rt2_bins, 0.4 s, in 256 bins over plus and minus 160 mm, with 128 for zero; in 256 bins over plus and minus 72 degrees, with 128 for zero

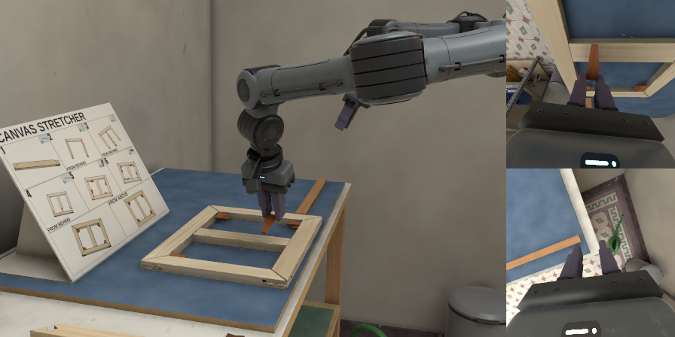R 577 -210 183, 43 4 -90, 9 -100 0, 32. L 481 357 86, 7 -38 -92, 100 7 4, 19. Base. Camera -83 1345 460, 51 -82 -24, -85 -53 1

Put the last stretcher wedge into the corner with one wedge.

0 128 128 128 128 128 128 168 110 180 116 157 136 165 215 128 128 128
